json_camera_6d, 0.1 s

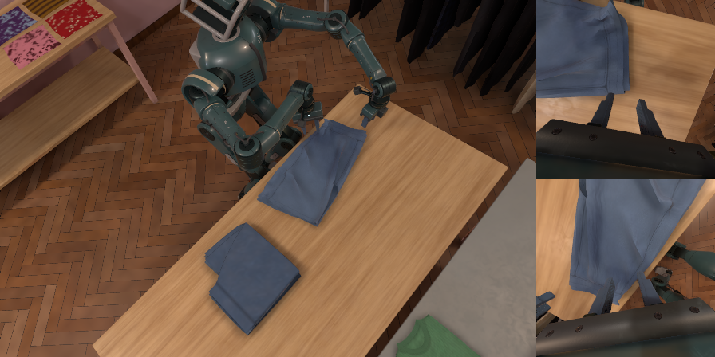R 166 -190 1454, 24 53 81, -97 15 20, 40. L 395 -229 1482, -2 41 91, 70 -65 30, 40. Base. Camera 2135, -12 -48 -87
{"right": {"position": [0.166, -0.190, 1.454], "rotation": [0.013, 0.834, -0.552, -0.970, 0.146, 0.197], "gripper": 0.040}, "left": {"position": [0.395, -0.229, 1.482], "rotation": [-0.713, -0.646, 0.271, 0.700, -0.645, 0.305], "gripper": 0.040}, "base": [0.000, 0.000, 0.000]}

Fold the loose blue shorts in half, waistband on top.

{"right": {"position": [0.175, -0.202, 1.468], "rotation": [0.172, 0.793, -0.584, -0.949, 0.292, 0.118], "gripper": 0.040}, "left": {"position": [0.396, -0.225, 1.487], "rotation": [-0.766, -0.599, 0.233, 0.642, -0.691, 0.333], "gripper": 0.040}, "base": [0.000, 0.000, 0.000]}
